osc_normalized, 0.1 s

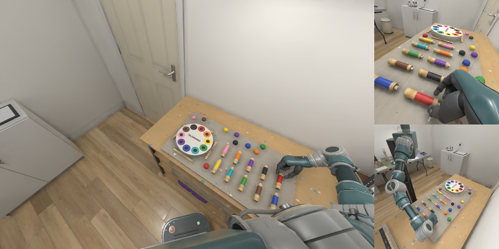R 238 -543 41, -31 32 -90, 71 70 0, 12, tips 15 28 125, 15 66 126, 7 44 74, -10 40 66, -21 39 60. Base. Camera 125 -21 716, 62 -11 -78, -19 -98 0

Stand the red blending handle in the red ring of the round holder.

[-0.004, 0.007, -0.014, 0.000, 0.000, 0.000, 0.86, 0.003, 0.006, -0.009, 0.001, -0.012, -0.008, 0.000, 0.005, -0.006, 0.000, 0.000, 0.000, -0.001, 0.000, -0.006, 0.000, 0.000, 0.000]
